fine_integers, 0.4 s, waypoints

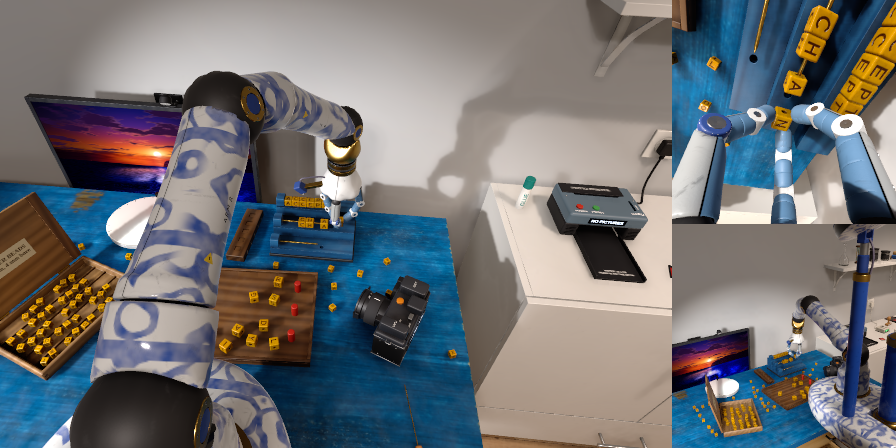R 644 -143 85, 8 0 -100, 98 -17 8, 18, tips 0 -18 146, 15 8 147, -15 8 146. Base. Camera -78 -167 731, 73 3 -68, 7 -100 3
64439,-14317,8514,23623,19861,886,1841,0,-1780,14608,1482,823,14660,-1484,800,14647,0,0,0

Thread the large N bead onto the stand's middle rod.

64572,-13655,7296,23417,20165,1023,391,0,-1496,14485,1006,570,14445,-1111,651,14473,-6,-2,0
